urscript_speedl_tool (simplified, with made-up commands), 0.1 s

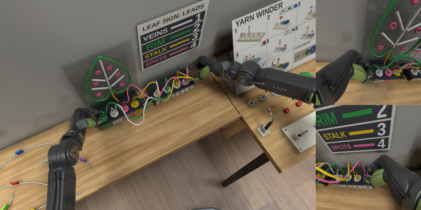R 111 788 508, -70 70 -15, -26 -5 96, 1, tips 15 36 124, 16 59 125, 7 45 64, -10 43 57, -22 42 51. L -208 790 346, 57 69 44, 63 -3 -78, 1, tips 16 -36 124, 16 -59 126, 7 -45 64, -10 -43 57, -22 -42 52. Base. Camera 858, -1 90 44, 100 1 0

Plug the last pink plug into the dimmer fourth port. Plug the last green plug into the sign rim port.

right: speedl(in_tool([-0.021, 0.002, 0.012, 0.00, 0.00, 0.00]), a=5)
right: rq_move(255)
right: set_thumb([0.000, 0.000, 0.000])
right: set_index([0.000, -0.011, -0.001])
right: set_middle([0.001, 0.010, -0.016])
right: set_ring([0.000, 0.000, 0.000])
right: set_little([0.000, 0.000, 0.000])
left: speedl(in_tool([-0.016, 0.004, 0.015, 0.00, 0.00, 0.00]), a=5)
left: rq_move(255)
left: set_thumb([0.000, 0.000, 0.000])
left: set_index([0.000, 0.000, 0.000])
left: set_middle([0.000, 0.001, -0.009])
left: set_ring([0.000, 0.000, 0.000])
left: set_little([0.000, 0.000, 0.000])
set_base([0.000, 0.000, 0.00])
